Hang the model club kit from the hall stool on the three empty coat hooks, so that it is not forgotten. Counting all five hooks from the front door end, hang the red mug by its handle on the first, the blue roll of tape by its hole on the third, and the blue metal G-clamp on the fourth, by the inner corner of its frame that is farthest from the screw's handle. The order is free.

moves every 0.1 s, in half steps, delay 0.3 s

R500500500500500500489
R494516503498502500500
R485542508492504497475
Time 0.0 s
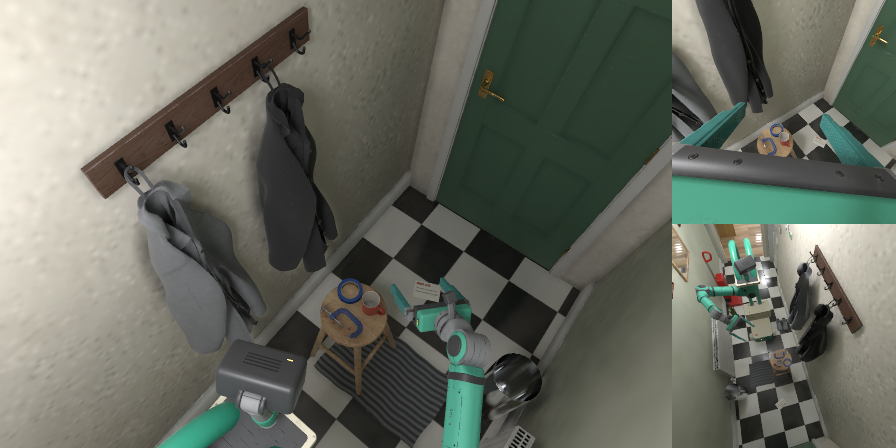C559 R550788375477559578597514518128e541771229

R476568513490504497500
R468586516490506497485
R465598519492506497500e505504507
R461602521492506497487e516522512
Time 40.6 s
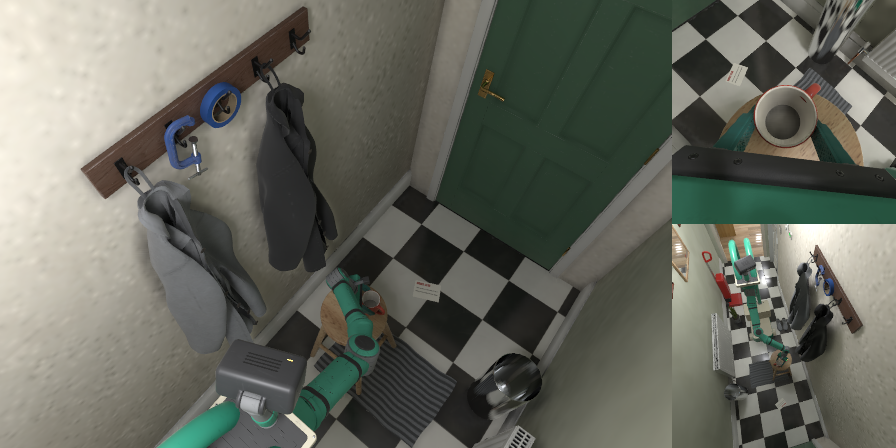C559 R534971432552585498494501400079e515866349

R500440502
R498422502
R494408501
R494398501
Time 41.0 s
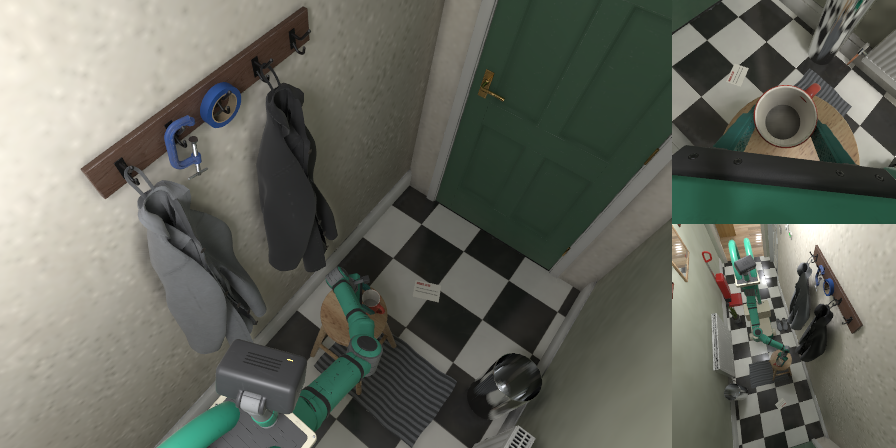C559 R533965432552585498495501400079e518864348

R492402501
R492414499
R492440501
R496470501
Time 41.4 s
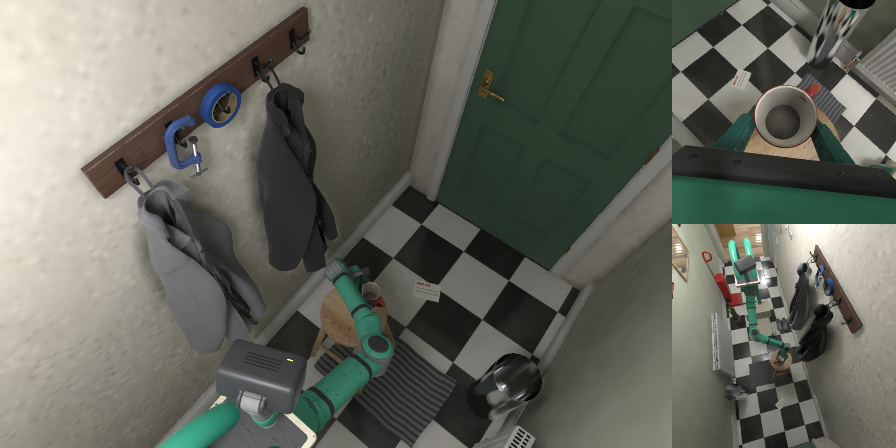C559 R532945432552585498495501400079e526855346

hold
hold
hold
hold
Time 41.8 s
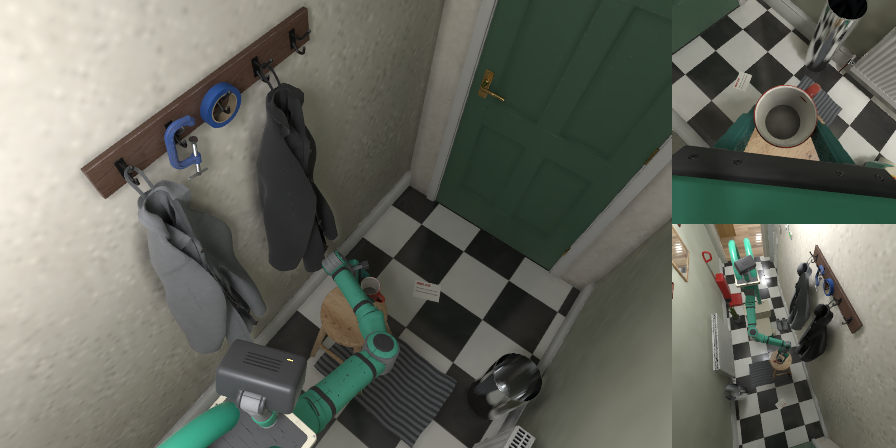C559 R531937432552585498494501400079e528851347

hold
R500500498
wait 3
R500470502498494500500
R500440502494486497500
R501414504493480495500
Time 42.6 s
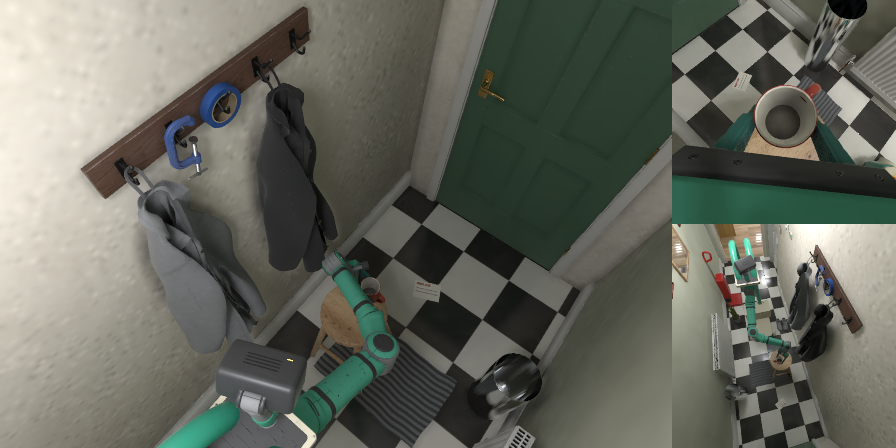C559 R531937432552585498494501400079e528852346

R503402508493474495500
R503390510491472495500
R502386512489470492500
R500384514489470490500
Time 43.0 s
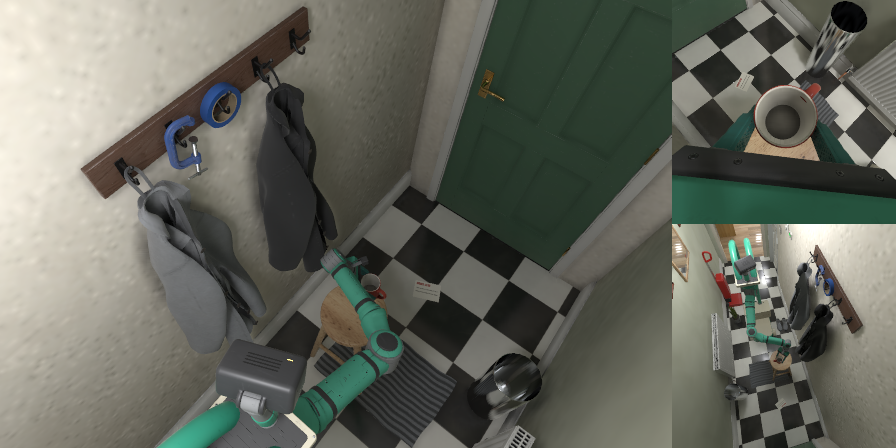C559 R531924433554584501506497400079e533842346

R500382516491470491500
R500382518489468490500
R501384520489468490500
R499384522489468490500
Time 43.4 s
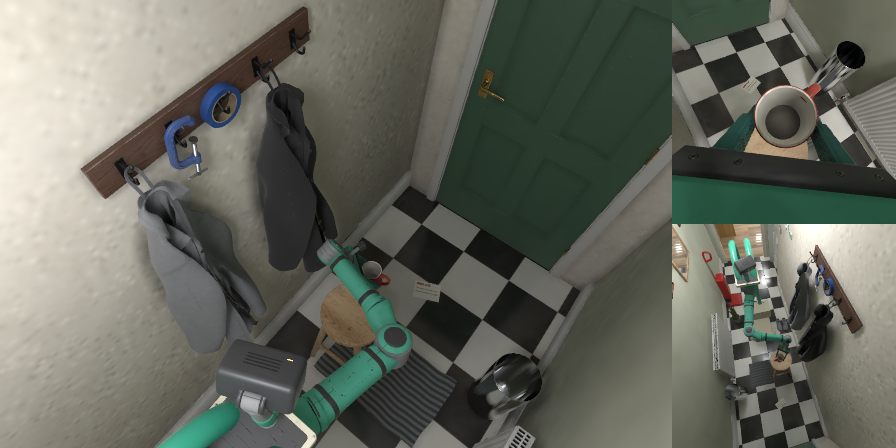C559 R531900435558581508528489405079e537826346

R499382522491466489500
R497384522490466486500
R495386524490466486500
R492386525492466487500
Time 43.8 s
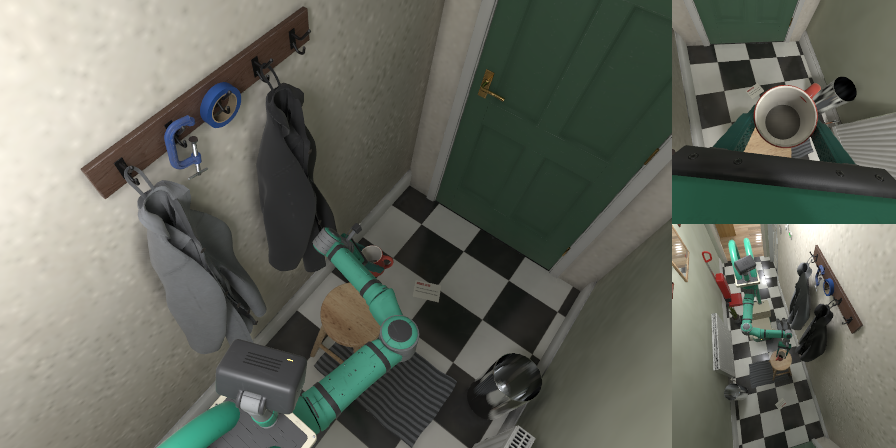C559 R531876440561578516549479415079e539809346

R495388524492466485500
R493390523492466483500
R490392527492466483500
R488392527494466483500
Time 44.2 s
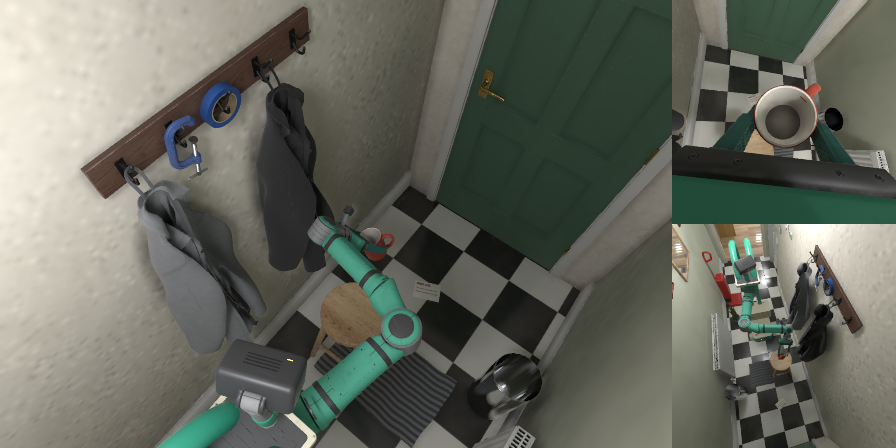C559 R530852444563573527566468432079e539792344

R488394527494466483500
R488396527495466481500
R486396528495466479500
R486396528497468479500e498476488
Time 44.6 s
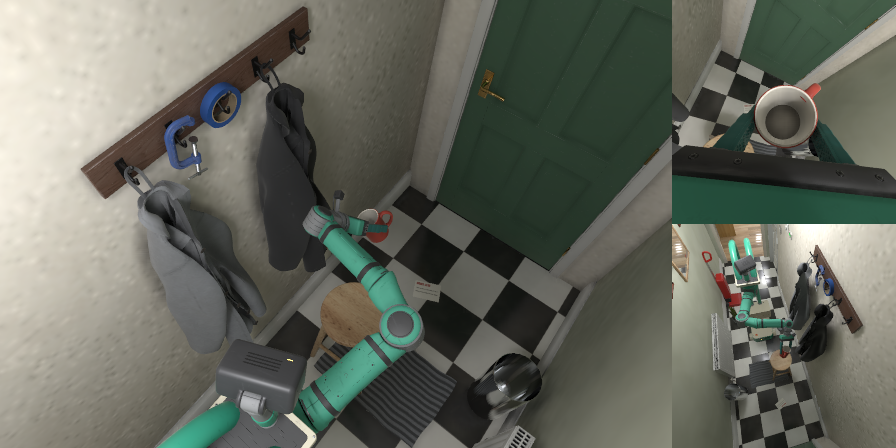C559 R528829450563567539576456452079e537778341

R486396528499468480500e501490490
R486398530499468480500e505500495
R481396532499468478500e501494496
R483398534499468478500e500502502
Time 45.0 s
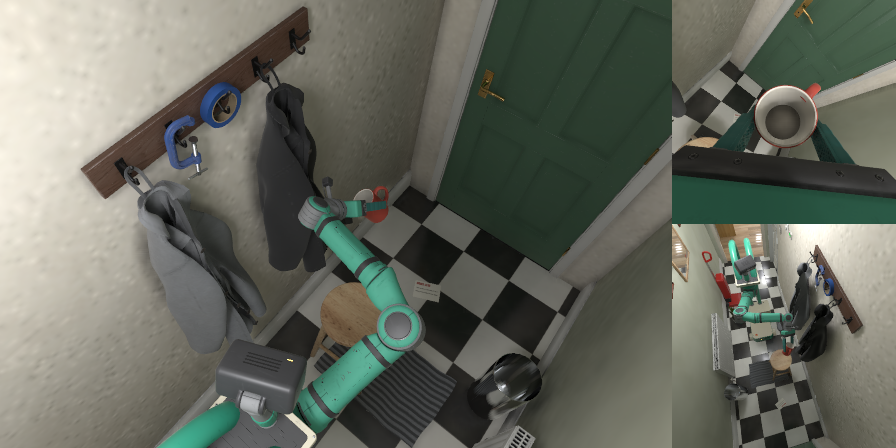C559 R525807456561560552578444473079e536771339

R483394534501468476500e498492498
R483394534503468476500e498494502
R481392536503468476500e495496503
R481394538505470476500e492488503
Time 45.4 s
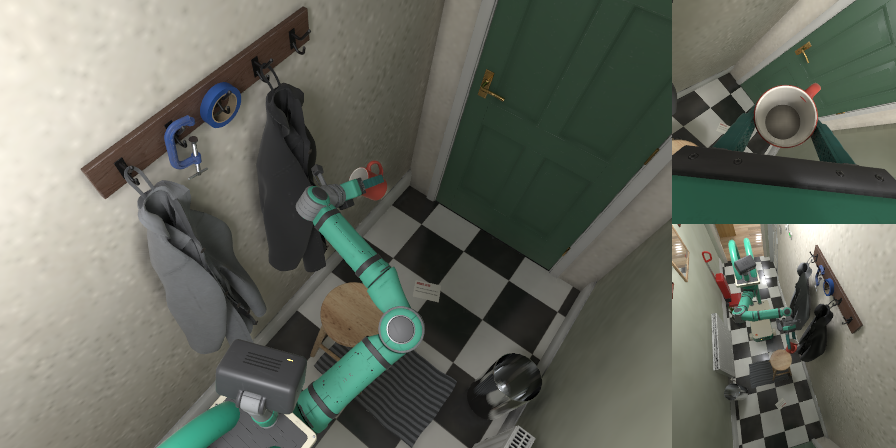C559 R521785463556551565572431493079e535770339

R478390539507470477500e488478500
R476386539508470475500e488494513
R476386541508470475500e485496518
R476390543510470475500
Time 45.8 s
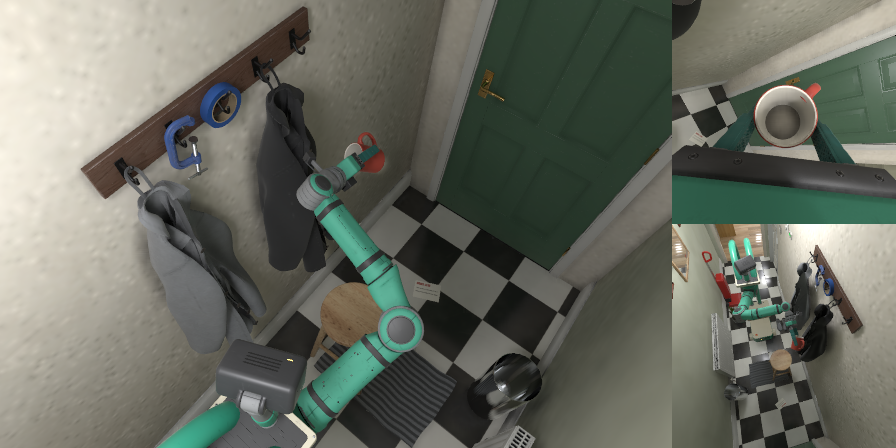C559 R517763471547541578560420506079e533767339

R474386541511472475500e477488519
R472388543511472477500e473498533
R472390545513474480500e467490532
R470390544515474478500e462476525
